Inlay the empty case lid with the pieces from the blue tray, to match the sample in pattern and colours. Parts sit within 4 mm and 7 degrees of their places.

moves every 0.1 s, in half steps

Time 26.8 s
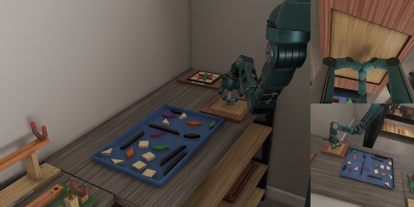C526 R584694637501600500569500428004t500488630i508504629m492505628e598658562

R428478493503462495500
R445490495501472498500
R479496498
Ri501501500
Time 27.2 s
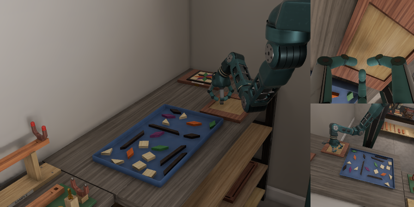C526 R573691637503600502581499442027t500478636i518511637m481511637e594657564

R502500499
hold
R498500501
R489500497499494498500
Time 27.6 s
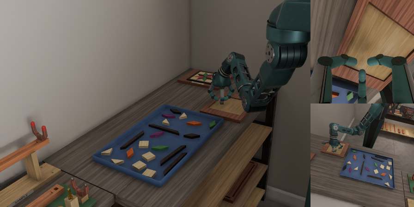C526 R574691637503600502581499442028t500478636i519511637m481511637e594657564

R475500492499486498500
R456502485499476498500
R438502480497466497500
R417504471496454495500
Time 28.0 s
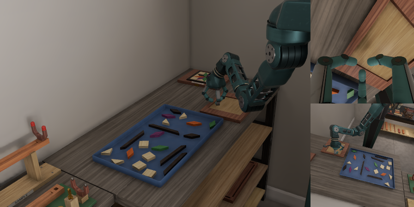C526 R565691634504600502590497456028t500478636i519511637m481511637e590656564

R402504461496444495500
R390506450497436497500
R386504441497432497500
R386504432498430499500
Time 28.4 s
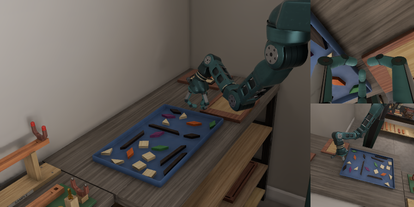C526 R543692624507600502600493500028t500478636i519511637m481511637e579653564

R386504428496430501500
R392504420497432503500
R398502416497434503500
R410502415495438504500
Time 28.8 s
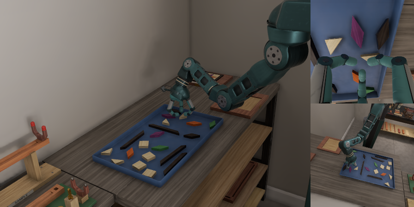C526 R519693607505600504587494549028t500478636i519511637m481511637e567651561

R421502418493442504500
R436500428495452505500
R450500441495462505500
R467500455495472504500
